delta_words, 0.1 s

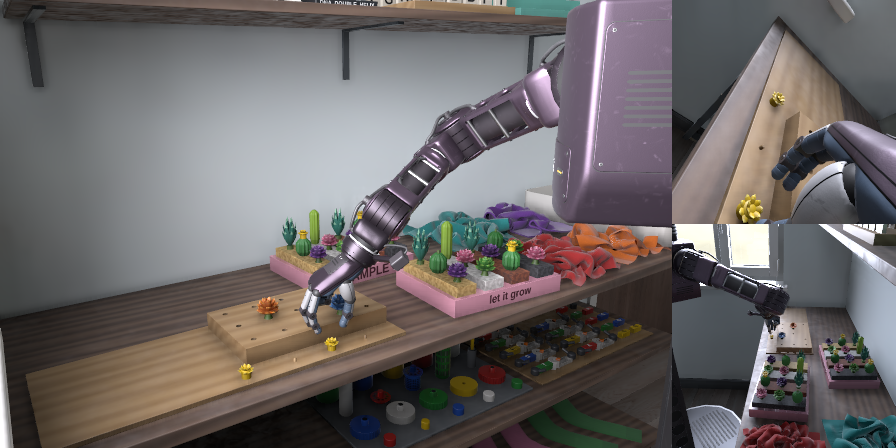R -16 392 837, -3 99 10, -96 0 -30, 32, tips 12 17 104, 20 62 105, 5 61 106, -9 34 55, -18 33 50. Base. Camera 1227, -1 26 97, 100 2 0

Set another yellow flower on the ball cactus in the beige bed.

R down 3 tipaway 0 close 1t500500500i500499500m500500500r500500500l500500500 B500500500
